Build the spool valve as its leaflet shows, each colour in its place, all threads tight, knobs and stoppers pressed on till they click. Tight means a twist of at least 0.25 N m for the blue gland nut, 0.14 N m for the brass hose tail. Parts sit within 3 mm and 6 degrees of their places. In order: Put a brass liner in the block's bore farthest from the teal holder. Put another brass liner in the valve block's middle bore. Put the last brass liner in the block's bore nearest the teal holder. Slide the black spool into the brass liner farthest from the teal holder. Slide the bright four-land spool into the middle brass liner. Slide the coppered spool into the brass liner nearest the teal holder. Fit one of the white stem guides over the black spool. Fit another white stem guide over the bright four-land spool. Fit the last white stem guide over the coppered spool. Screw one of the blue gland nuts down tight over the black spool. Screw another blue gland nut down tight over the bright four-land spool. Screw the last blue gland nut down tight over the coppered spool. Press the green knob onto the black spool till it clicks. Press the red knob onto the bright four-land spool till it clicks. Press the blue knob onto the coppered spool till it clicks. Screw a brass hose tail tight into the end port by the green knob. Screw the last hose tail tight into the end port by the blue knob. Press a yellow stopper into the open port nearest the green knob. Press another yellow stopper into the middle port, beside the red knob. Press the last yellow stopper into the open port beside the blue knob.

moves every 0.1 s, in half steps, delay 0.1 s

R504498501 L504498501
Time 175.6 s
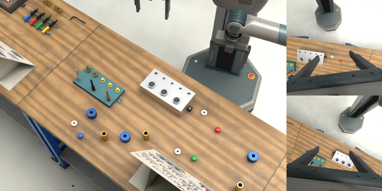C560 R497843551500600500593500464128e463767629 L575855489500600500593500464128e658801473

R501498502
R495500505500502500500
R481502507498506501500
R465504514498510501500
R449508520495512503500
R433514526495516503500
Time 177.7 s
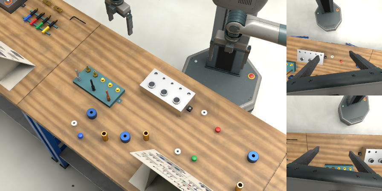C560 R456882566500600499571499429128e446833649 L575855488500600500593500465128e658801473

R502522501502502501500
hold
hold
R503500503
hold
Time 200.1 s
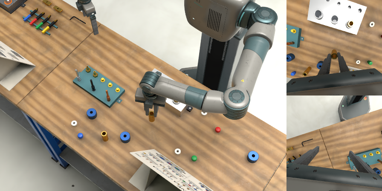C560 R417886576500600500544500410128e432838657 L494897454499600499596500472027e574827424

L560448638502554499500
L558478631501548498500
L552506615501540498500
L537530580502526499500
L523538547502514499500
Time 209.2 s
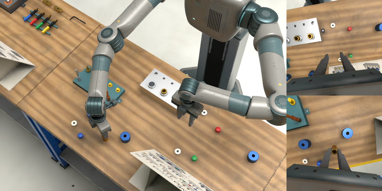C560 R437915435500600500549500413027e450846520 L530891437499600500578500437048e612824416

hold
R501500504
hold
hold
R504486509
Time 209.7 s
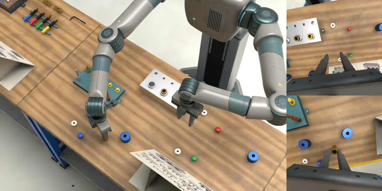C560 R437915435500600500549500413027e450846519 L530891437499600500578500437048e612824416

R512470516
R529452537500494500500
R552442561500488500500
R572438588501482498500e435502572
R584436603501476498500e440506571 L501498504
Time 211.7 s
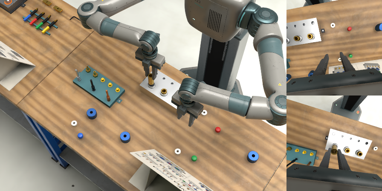C560 R493894499500600500586500449027e426838550 L530891437499600500578500437048e612825416

hold
hold
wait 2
R500498500
hold
R502498501
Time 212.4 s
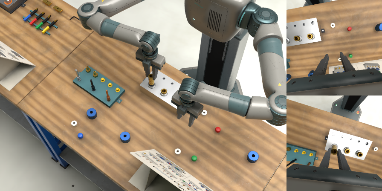C560 R493895499500600500586500449027e426839550 L530891437499600500578500437048e612825416

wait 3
R501498502
R502502501
R502504501
R502506501
R499506502
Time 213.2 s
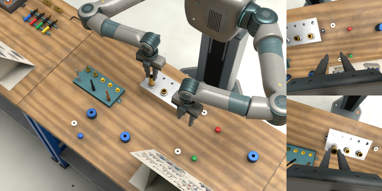C560 R493896499500600500586500449027e427839549 L530891437499600500578500437048e612825416

R499508502
R499508502
R501508502
hold
R501502502
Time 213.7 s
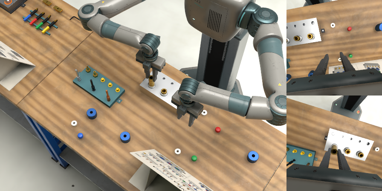C560 R493898498500600500586500449027e427841549 L530891437499600500578500437048e612825416

hold
hold
hold
R501512502
R501526502
R501544502
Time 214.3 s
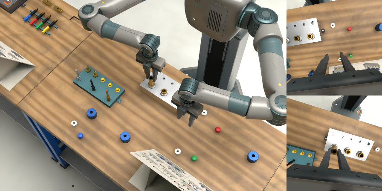C560 R493899498500600500586500449027e427841549 L530891437499600500578500437048e612825416

R501552502
R501548502
R501538502
R501520502
hold
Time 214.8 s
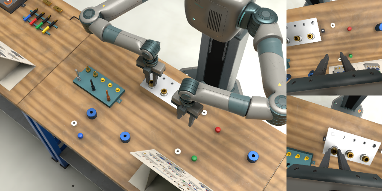C560 R493909498500600500586500449027e427848551 L530891437499600500578500437048e612825416

R501500502
hold
hold
R501498502500500500514 L499478489
R501494502500500500513 L495460472
R501480502 L488448435
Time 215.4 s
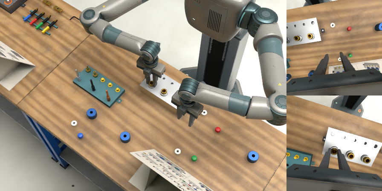C560 R493910498500600500586500449027e427849551 L529890436499600500578500437048e612824416

R498466501 L483456400501500498500e491476502
R483460502500502500500 L479486378
R460462502500506500500 L478518380
R425466503500520500500 L485540407
R393468505500534500495 L491544442
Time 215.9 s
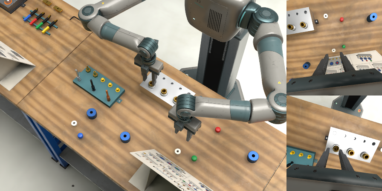C560 R489904498500600500585500447040e426845552 L525886415500600501578500437048e610822416

R370472507498546499500 L495532472
R361474508498552501500
R365478508499550502500
R370480505499548502494e480478567
R369480502499550502500
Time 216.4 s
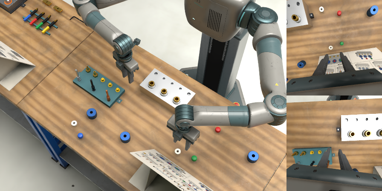C560 R462898499500600500563500422029e419841570 L524891410500600500578500437048e609825416

R358480504499554502500
R352482504500558500500
R351484506500556500500
R368490506500546500500
R391496506499534502500 L501498502
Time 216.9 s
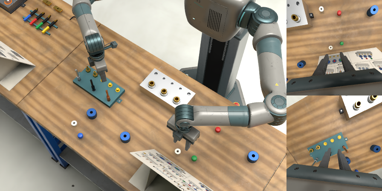C560 R432895500501600500528500404029e416837583 L524891409500600500578500437048e609825416

R427506503499520502500
R458512501
R484512500
hold
R502502501499500502500
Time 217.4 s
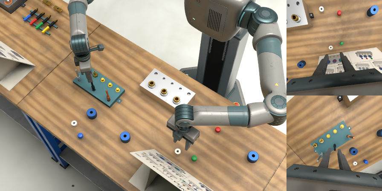C560 R419897501501600500516500401029e415838586 L524891410500600500578500437048e609825416

hold
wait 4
L504498501
hold
hold
R504510499
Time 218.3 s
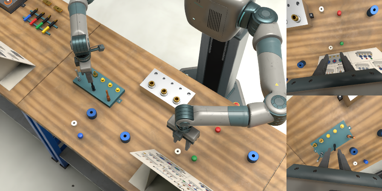C560 R419897501500600500516500401029e415838586 L524891409500600500578500437048e609825416

R504524499 L502498501
R504542499
R502550499
R502548501
R502538501
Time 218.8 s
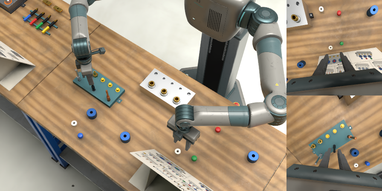C560 R420903500500600500516500401029e416841585 L524891409500600500578500437048e609825416

R501524502
R501512502500500500471
hold
R502502501
hold
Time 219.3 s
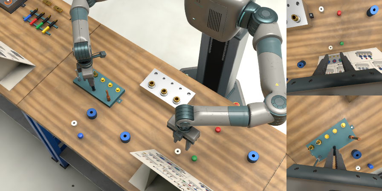C560 R420908500500600500516500401009e416843586 L524891409500600500578500437048e609825416

hold
R501480502
R504460501
R513444499
R528444497499498502500
R561450487499492502500
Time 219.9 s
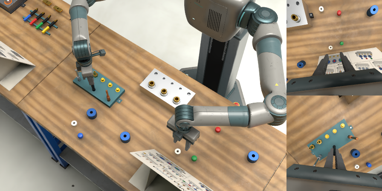C560 R420904500500600500516500401009e416841585 L524891409500600500578500437048e609825416

R594454480500482500500
R626456471500472500500e510482439
R646456466500464500500e514480423
R656458465501460498500e520480410
R660460466501458498500
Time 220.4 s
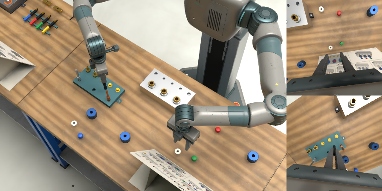C560 R439894495499600500530500405009e417837577 L524891409500600500578500437048e609824416

R658462466501456498500
R658466466500456500500
R660474466500456500500
R663478465501456498500
R663482465501456498500e565476379
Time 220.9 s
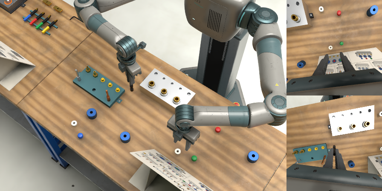C560 R473887487499600500558500419009e424834555 L524891409500600500578500437048e609825416

R662482467501458498500e575456381
R662486469500458500500e585456382
R657488470500460500500e590468389
R640494473501468498500e588490401
R614500477499478498500e574498425
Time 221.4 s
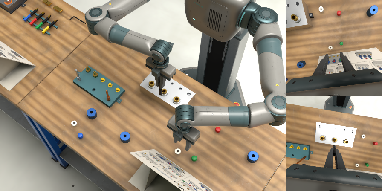C560 R507884479499600500580501441009e440826529 L525891409500600500578500437048e609825416

R576510485e550510451
R541520494
R516516500
hold
hold
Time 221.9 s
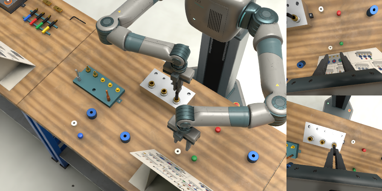C560 R523887475500600500586500449009e450827518 L525891409500600500578500437048e609825416

hold
hold
hold
hold
R497498505
hold
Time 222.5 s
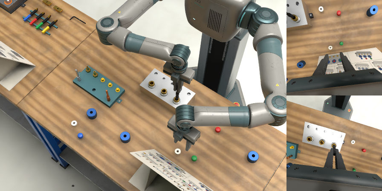C560 R523887475500600500586500449009e450828518 L525891409500600500578500437048e609825416

hold
hold
hold
R497500503
R497504503
R497506503
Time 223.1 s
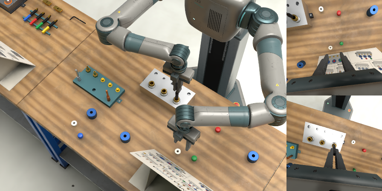C560 R523887475500600500586500449009e450828518 L525891409500600500578500437048e609825416

R499508504
R499506504
R501508504
R499508504
R499508504
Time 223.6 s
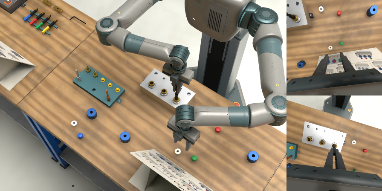C560 R522889475500600500586500449009e450829518 L525891409500600500578500437048e609825416

R499506504
hold
hold
hold
R499514504
R499534504
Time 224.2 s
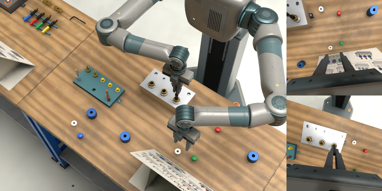C560 R522891475500600500586499449009e449830519 L525891409500600500578500437048e609825416

R499554504
R499564502
R499560504
R499548504
R499528504
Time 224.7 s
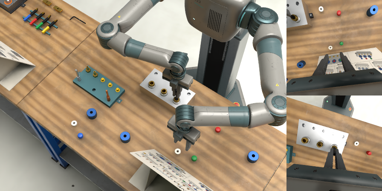C560 R522901475501600500586499449009e449837519 L525891409500600500578500437048e609825416

hold
hold
hold
R499498504499500502514
R499494504499500502512
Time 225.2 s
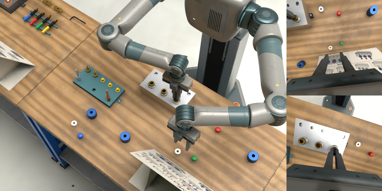C560 R522905475500600500586499449009e449840519 L525891409500600500578500437048e609825416

R499474504
R501452502
R499436502
R495436505
R472448513502502501500
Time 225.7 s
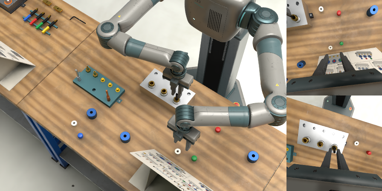C560 R522898475500600499586500449021e450835519 L525891409500600500578500437048e609825416

R442462522502506501500
R404474534501518498500
R375480543500530500505
R354484550500540500500
R347486552500546500500
